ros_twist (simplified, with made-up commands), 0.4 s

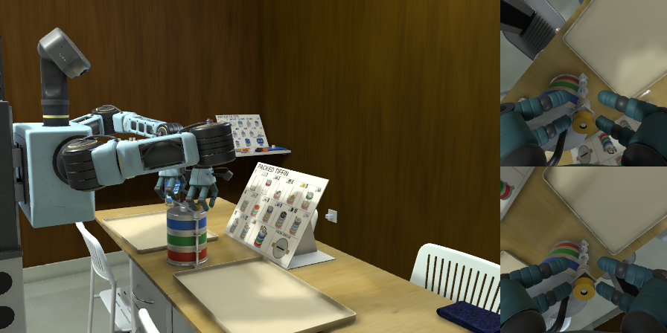R 437 -66 178, 0 0 -100, -72 -69 0, 30, tips 19 -23 109, 19 23 109, -19 23 109, -19 -23 108. L 415 116 177, 0 0 -100, 73 69 0, 30, tips 19 23 109, 19 -23 109, -19 -23 109, -19 23 108. Base. Camera -167 -1255 524, 54 83 -16, 84 -54 1

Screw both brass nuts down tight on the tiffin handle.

right_twist: {linear: {x: 0.000, y: 0.000, z: 0.000}, angular: {x: 0.00, y: 0.00, z: 0.00}}
right_gripper: {position: 0.028}
right_thumb: {thumb_x: 0.000, thumb_y: 0.006, thumb_z: 0.000}
right_index: {index_x: 0.000, index_y: -0.005, index_z: 0.000}
right_middle: {middle_x: 0.000, middle_y: -0.005, middle_z: 0.000}
right_ring: {ring_x: 0.000, ring_y: 0.006, ring_z: 0.001}
left_twist: {linear: {x: -0.001, y: -0.001, z: 0.001}, angular: {x: 0.00, y: 0.00, z: -0.02}}
left_gripper: {position: 0.028}
left_thumb: {thumb_x: 0.000, thumb_y: -0.005, thumb_z: 0.000}
left_index: {index_x: 0.000, index_y: 0.006, index_z: 0.000}
left_middle: {middle_x: 0.000, middle_y: 0.008, middle_z: 0.000}
left_ring: {ring_x: 0.000, ring_y: -0.007, ring_z: 0.002}
cmd_vel: {linear: {x: 0.000, y: 0.000}, angular: {z: 0.000}}
